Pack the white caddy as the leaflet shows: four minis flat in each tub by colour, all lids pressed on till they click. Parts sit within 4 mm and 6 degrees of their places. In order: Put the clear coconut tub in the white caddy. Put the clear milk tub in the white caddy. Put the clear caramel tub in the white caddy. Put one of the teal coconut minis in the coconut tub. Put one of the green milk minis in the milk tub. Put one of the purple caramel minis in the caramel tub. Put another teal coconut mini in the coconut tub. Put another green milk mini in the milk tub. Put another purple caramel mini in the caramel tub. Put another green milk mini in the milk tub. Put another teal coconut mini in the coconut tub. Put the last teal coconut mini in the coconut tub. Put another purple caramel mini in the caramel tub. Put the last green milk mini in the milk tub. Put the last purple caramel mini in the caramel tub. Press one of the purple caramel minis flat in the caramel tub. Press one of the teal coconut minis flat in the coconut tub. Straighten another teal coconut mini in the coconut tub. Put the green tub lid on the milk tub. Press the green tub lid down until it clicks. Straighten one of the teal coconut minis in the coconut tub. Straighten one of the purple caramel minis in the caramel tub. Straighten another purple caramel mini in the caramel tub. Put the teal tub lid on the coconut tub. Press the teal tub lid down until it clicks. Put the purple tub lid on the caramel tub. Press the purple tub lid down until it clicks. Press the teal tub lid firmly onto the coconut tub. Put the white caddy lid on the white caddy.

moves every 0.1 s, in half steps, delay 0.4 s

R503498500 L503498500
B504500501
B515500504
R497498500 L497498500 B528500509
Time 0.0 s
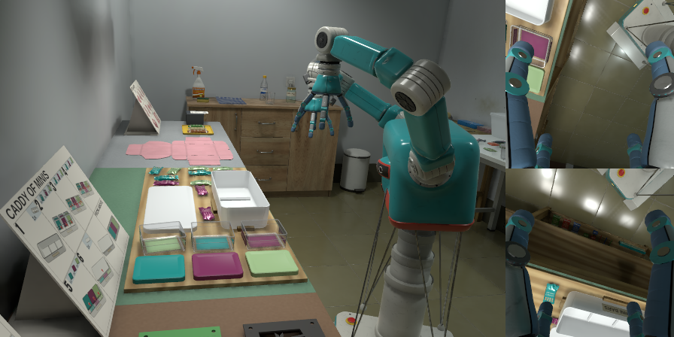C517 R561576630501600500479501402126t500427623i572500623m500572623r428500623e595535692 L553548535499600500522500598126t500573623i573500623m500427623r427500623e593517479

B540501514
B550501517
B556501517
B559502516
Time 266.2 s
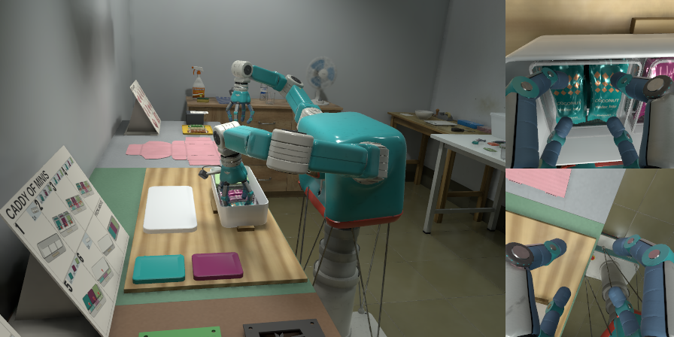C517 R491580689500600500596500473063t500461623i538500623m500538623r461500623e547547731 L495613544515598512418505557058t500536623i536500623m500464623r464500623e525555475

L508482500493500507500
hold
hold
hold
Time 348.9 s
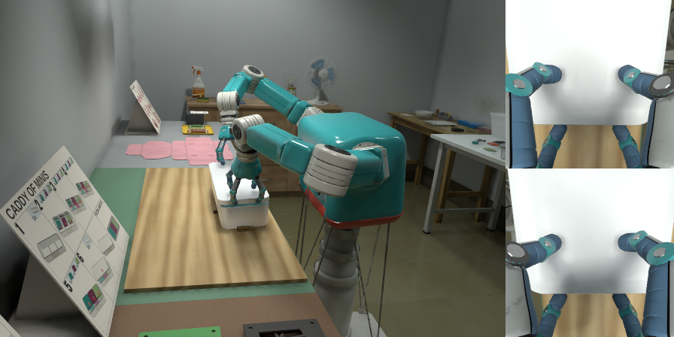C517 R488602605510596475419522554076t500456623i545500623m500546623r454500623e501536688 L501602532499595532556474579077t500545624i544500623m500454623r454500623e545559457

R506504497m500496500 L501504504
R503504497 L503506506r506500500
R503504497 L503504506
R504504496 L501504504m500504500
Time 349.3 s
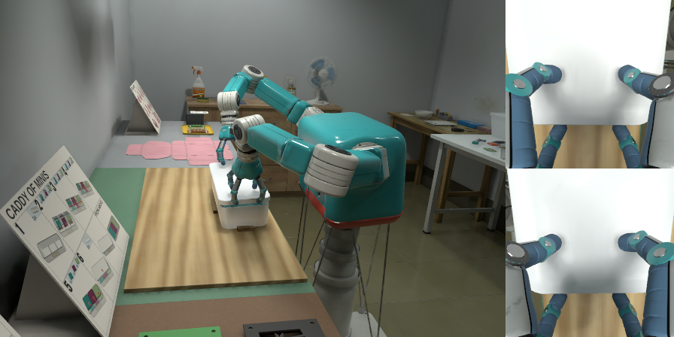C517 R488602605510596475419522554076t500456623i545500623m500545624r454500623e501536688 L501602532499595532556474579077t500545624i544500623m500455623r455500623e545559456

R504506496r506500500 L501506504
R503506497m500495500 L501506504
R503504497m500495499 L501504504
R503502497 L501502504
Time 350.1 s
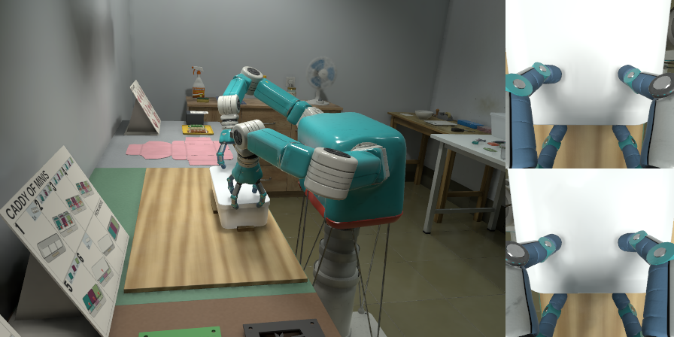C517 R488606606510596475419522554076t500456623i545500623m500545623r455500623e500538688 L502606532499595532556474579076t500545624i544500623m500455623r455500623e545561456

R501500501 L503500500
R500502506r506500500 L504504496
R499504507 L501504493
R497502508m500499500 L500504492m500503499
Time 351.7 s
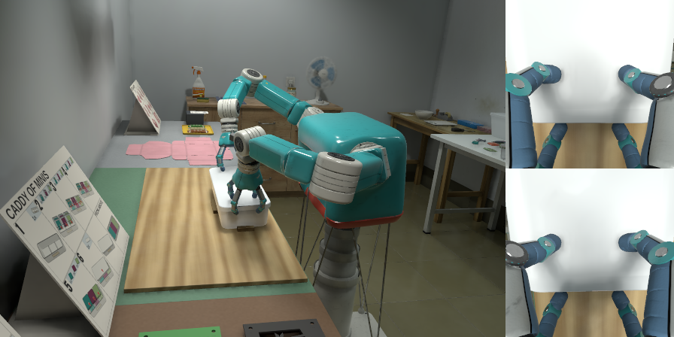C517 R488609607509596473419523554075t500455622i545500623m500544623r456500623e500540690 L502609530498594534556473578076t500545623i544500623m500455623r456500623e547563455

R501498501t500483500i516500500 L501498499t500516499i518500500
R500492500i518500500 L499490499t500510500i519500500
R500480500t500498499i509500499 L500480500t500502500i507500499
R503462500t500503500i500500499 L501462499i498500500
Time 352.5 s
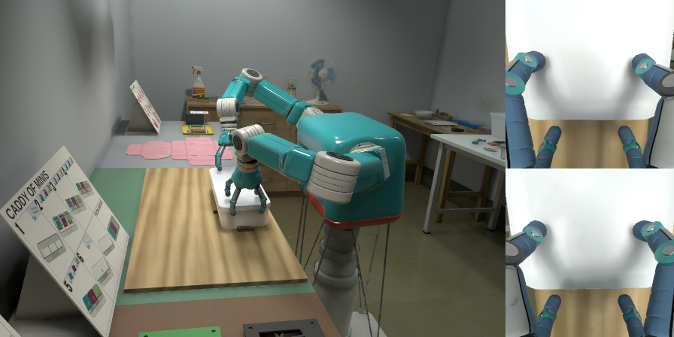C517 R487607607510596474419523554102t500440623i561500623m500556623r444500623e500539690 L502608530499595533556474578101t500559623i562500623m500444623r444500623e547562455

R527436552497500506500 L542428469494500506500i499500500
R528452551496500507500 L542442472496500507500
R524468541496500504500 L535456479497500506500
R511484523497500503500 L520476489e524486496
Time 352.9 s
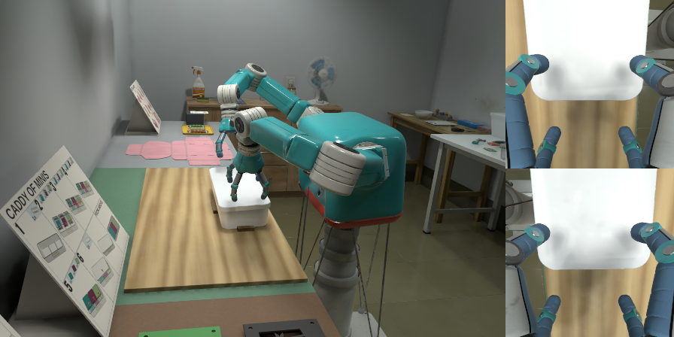C517 R488594609510596474419523554099t500443623i558500623m500556623r443500623e504534692 L503595528499595532556474579100t500557623i558500623m500444623r444500623e549557455

R504494507 Le507490501
hold
hold
hold
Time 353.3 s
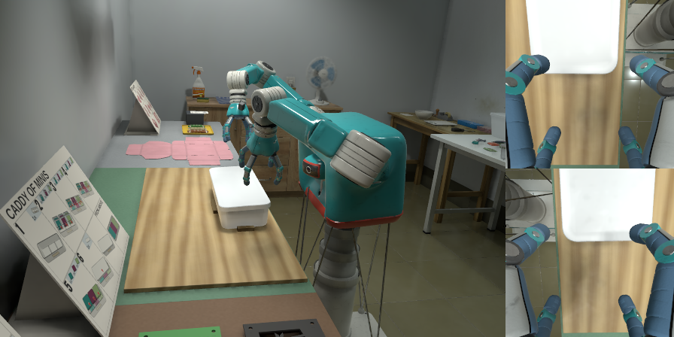C517 R493584619506596471418521554099t500443623i557500623m500556623r443500623e514532704 L511582521494595529557479579100t500557623i557500623m500444623r444500623e559551452

hold
hold
hold
hold
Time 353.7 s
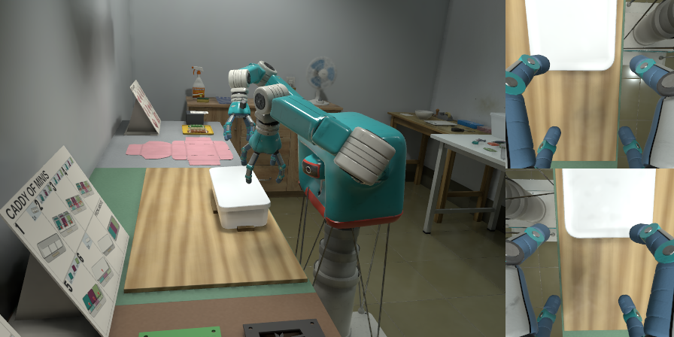C517 R493583620505595471418521554099t500443623i557500623m500556623r443500623e514532705 L511581521494595529557479579100t500557623i557500623m500444623r444500623e560550452

hold
hold
hold
hold
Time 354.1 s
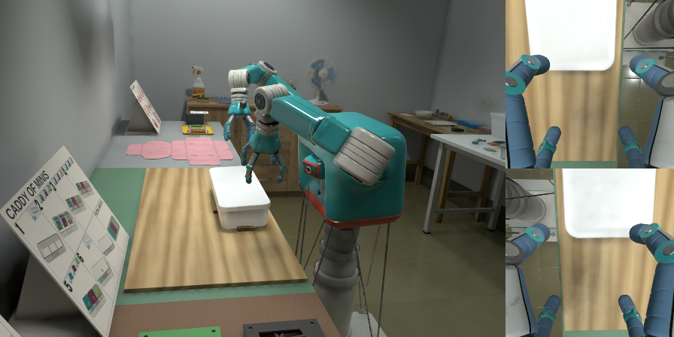C517 R493583620505595471418521554099t500443623i557500623m500556623r443500623e514532705 L511581521494595529557479579100t500557623i557500623m500444623r444500623e560550452

hold
hold
hold
hold
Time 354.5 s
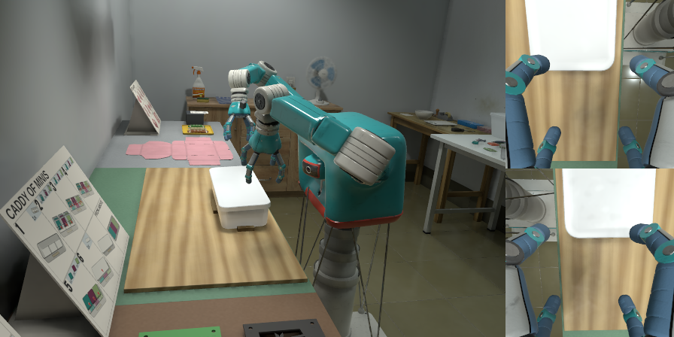C517 R493583620505595471418521554099t500443623i557500623m500556623r443500623e514532705 L511581521494595529557479579100t500557623i557500623m500444623r444500623e560550452

done
